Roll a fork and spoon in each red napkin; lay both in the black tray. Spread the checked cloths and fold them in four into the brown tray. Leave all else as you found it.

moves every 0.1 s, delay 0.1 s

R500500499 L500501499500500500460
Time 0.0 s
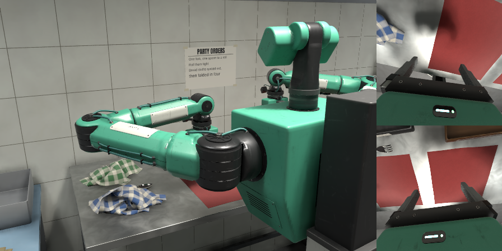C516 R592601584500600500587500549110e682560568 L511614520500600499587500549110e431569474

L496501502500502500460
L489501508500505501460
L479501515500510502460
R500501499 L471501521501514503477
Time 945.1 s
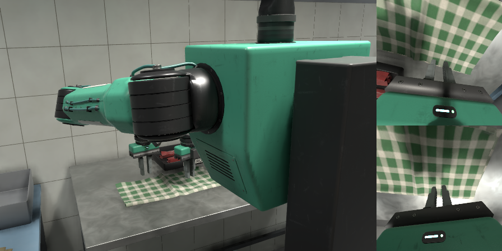C516 R498634533500600500578500563014e590564546 L456635546501600500415500448019e423547463

R484504465500512500500 L523505520501505500500
R484503467500512500500 L522505519501505501500
R487503472500510500500 L518504516500504501500
R491503479500507500500 L514503512500503500500
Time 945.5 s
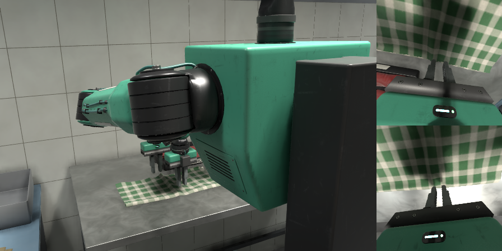C516 R492635521500600500587500550014e580568544 L464637554500600500411500454019e435551471

R496501489 L507502505
hold
L500500499
hold
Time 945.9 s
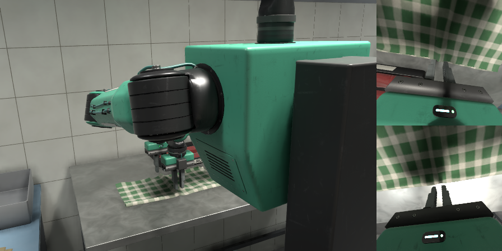C516 R489636515500600500590500544014e577570542 L468638557500600499410500456019e439552474

R500501500500500500532 L501501499501500500526
R500504499 L500502499
R500506499 L499504499500500500500e502499501
R501506499 L500506499
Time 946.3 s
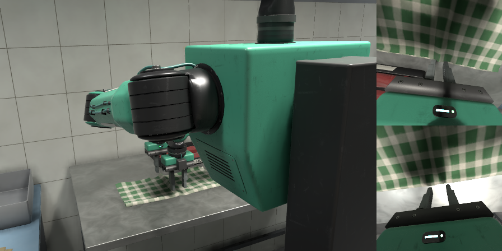C516 R489637515500600500590500544044e577570542 L468638557500600500410500456019e439552473

R501506499 L501506499
R501507499 L500506498
R500506499 L499505499
R500504499 L500504499
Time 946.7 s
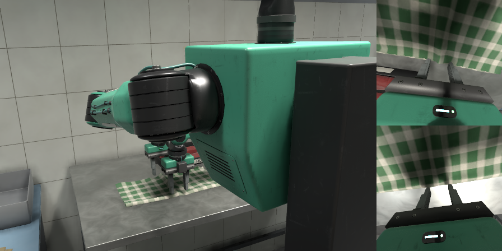C516 R489639515500600500590500544046e577571542 L468641557501600500410500456045e440553474

hold
hold
hold
R500504499 L500503499
R500509499 L500507499
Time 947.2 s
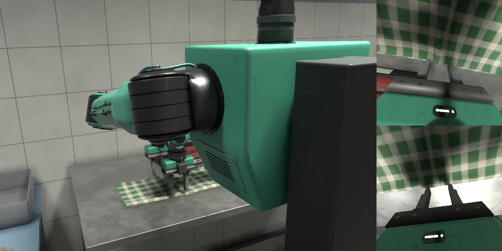C516 R489640515500600500590500544046e577572541 L468641557500600500410500456045e440554474

R500512499 L500509499
R500511499 L500508500
R501506499 L501505499
hold
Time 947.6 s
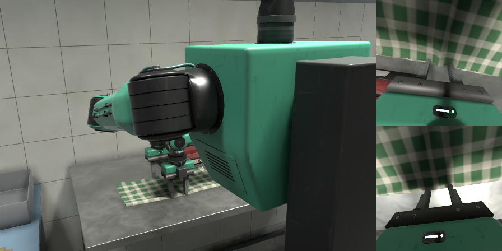C516 R489644515500600500590500544046e576574540 L468644557500600500410500456045e441555474

hold
R500502500
R500502500500500500497 L501502499500500500497
R501502500500500500496 L501503499500500500508
R501502499 L501503499500500500508
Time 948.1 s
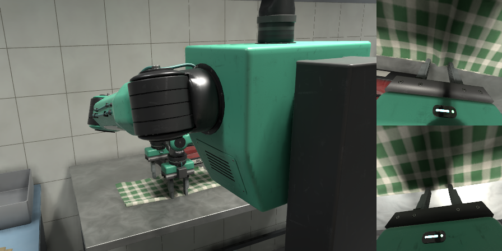C516 R489644515500600500590500544043e576574540 L468644557500600500410500456044e441556474

R501502499500500500497 L500502499500500500508
hold
R500502499500500500497
L501503499500500500497
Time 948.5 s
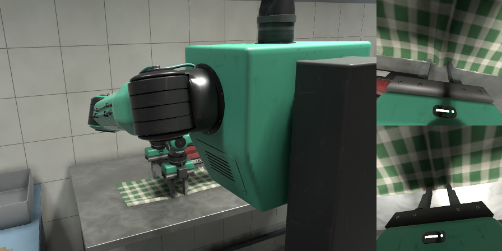C516 R489644515500600500590500544039e577574540 L468644557500600500410500456041e441556474

R501502499500500500497
L501502499500500500497
R501502500500500499497
L500503499500500500497
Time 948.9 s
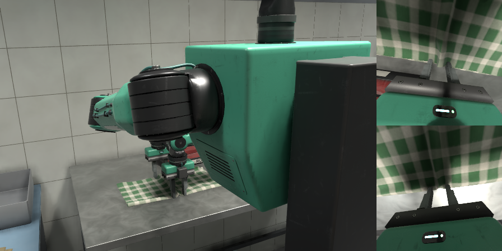C516 R489644515499600500590500544033e577574540 L468644557500600500410500456035e442556474

R500502499500500500497
L501502499500500500497
R501502499499500500497
L501503499500500500497
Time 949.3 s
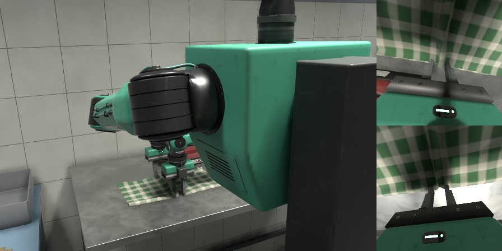C516 R489644515500600500590500544027e576574540 L468644557500600500410500456029e442556474

R501502499500500500497
L500502498500501500497
R500502500500500500497
L500503499500500500497
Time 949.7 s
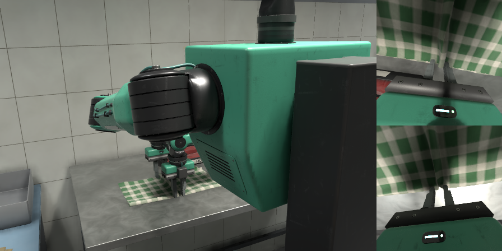C516 R489644515499600500590500544022e577574540 L468644557500600500410500456023e442556474

R501502499500500500497
L501502499500500500497
R501502499500500499497
L500503499500500500497
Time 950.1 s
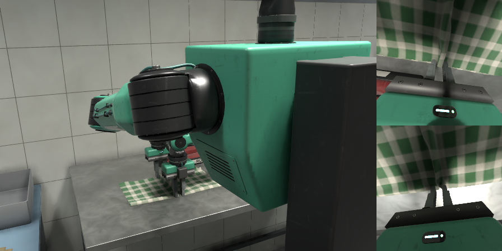C516 R489644515499600500590500544016e577574540 L468644557500600500410500456018e442556474

R500502499500500500497
L500502499500500500497
R501502499500500500497
L500503499500500500497
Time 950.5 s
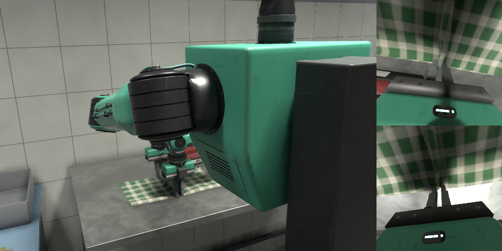C516 R489644515500600500590500544011e577574540 L468644557500600500410500456013e442556474

R500502499499500500497
hold
hold
hold
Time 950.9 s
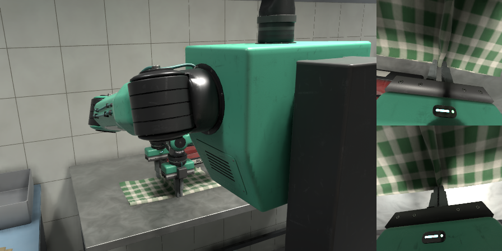C516 R489644515499600500590501544002e577574540 L468644557500600500410500456012e442556474

hold
R501502500500500500508
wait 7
R500502499500500499506 L501502499501500500497
hold
L500503499500500500497
hold
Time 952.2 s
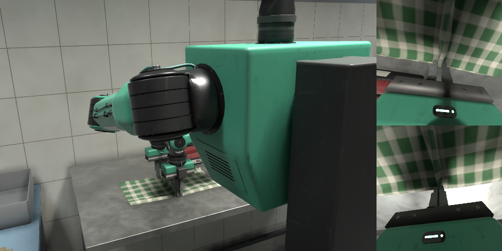C516 R489644515500600500590500544002e576574540 L468644557500600500410500456011e441556474

hold
R501496499 L500497499
R501490499e500491504 L500491499
R500487500 L501487499
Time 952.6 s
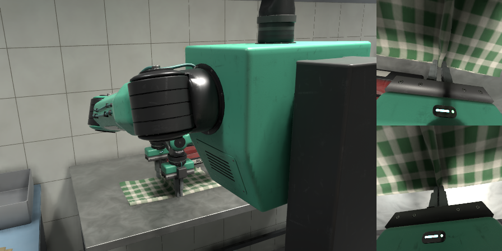C516 R489643515500600500590500544002e576574540 L468644557500600500410500456011e441555474

R500487499 L501486498
R501486499 L500487498
R501487499 L500488499e497490500
R501493499 L501492500
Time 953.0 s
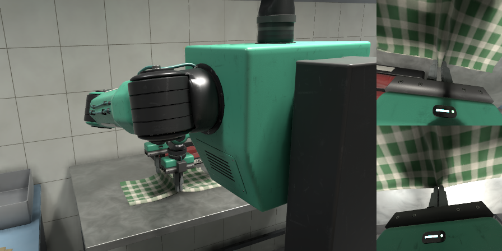C516 R489637515500600500590500544002e576570542 L467638557500600500410500456011e439552473

hold
hold
hold
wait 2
R500503499 L501503499
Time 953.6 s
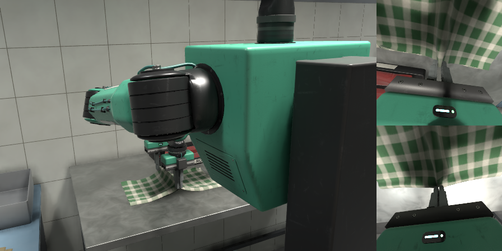C516 R489635515500600500590500544002e577569542 L468636557500600500410500456011e439550474

R500506499 L500506499
R500509499 L500510499
R500511499 L500512499
R500513499 L500513498
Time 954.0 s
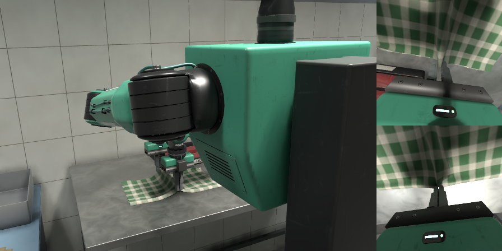C516 R489638515500600500590500544002e576570542 L468639557500600500410500456011e439552474

R501512499 L500512498
R500509499 L500510499
R500507500 L500507499
L500504499
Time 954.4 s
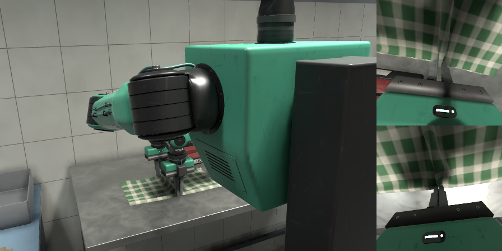C516 R489643515500600500590500544002e576573541 L468643557500600500410500456011e441555474

R501502499
hold
hold
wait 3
R500496499 L500495499
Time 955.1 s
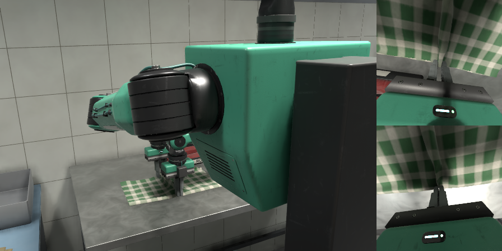C516 R489643515500600500590500544002e576573541 L467644557500600500410500456011e441555474

R500492499 L500489499
R500493499 L501491499
L501497499
hold
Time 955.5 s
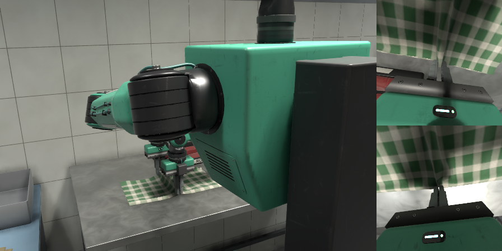C516 R489641515500600500590500544002e576572541 L467641557500600500410500456011e440554474

hold
hold
hold
R500501499500500500512 L500500499500500500509
hold
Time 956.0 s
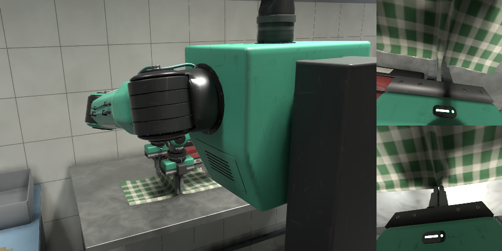C516 R489641515500600500590500544002e576572541 L468641557500600500410500456012e440554474

hold
R501500499
hold
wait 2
R499492499 L500493499
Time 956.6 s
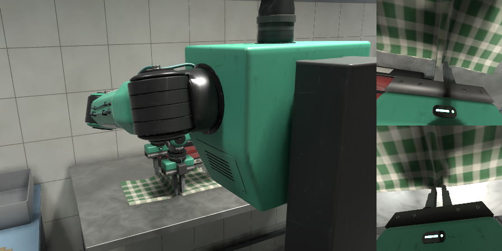C516 R489641515500600500590500544014e576572541 L467641557500600500410500456020e440554474

R498484498 L498485498
R492480495 L492480494e488485496
R484482492 L485482490e483485492
R474488489 L476489487e479490487
